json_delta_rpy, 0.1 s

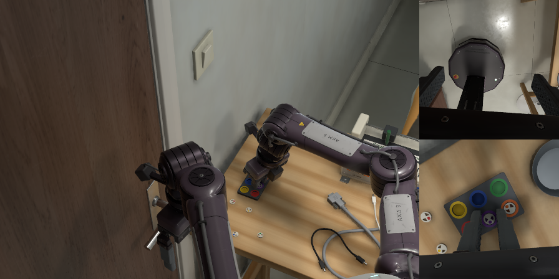R 586 -524 26, 26 -6 -96, -23 -97 0, 18. L 437 -81 386, 0 0 -100, 0 -100 0, 110. Camera -73 463 1439, 44 -53 -73, -79 -61 -4

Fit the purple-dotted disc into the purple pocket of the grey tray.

{"right": {"position": {"x": -8.0, "y": 12.3, "z": 6.4}, "rotation": {"roll": 0.3, "pitch": 0.4, "yaw": 0.0}, "grip": 0.24}}
